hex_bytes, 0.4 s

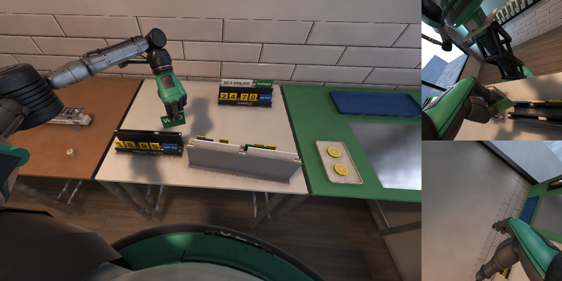R 437 8 155, -55 -6 83, 81 21 55, 96, tips 15 -12 123, 21 106 124, 4 106 125, -13 107 122, -28 104 102. L -130 420 420, 2 100 -1, -42 2 91, 1, tips 14 -36 124, 23 -51 126, 7 -54 125, -10 -43 56, -22 -41 50. Base. Head 15 53. Camera 612, 0 80 60, 100 0 0

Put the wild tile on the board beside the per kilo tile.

8008008008008008000008008008008008008008008008008008008008008008009318ED91281F82DCE6FFF800800800800800800800800800800800800800800800800800800800800
